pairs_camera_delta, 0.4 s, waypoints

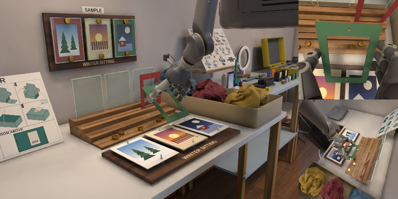R 65 -14 1066, -41 65 64, 72 -20 66, 136, tips 0 -81 176, 30 78 178, 0 78 178, -30 78 178. Camera 401, -3 -97 -25

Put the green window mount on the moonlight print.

position x=+90 y=+52 z=-16 rotation rx=-19.0 ry=+5.5 rz=-18.0 grip=-15 thumb thumb_x=+0 thumb_y=+8 thumb_z=+1 index index_x=+0 index_y=-4 index_z=+1 middle middle_x=+0 middle_y=-5 middle_z=+1 ring ring_x=+0 ring_y=-5 ring_z=+1
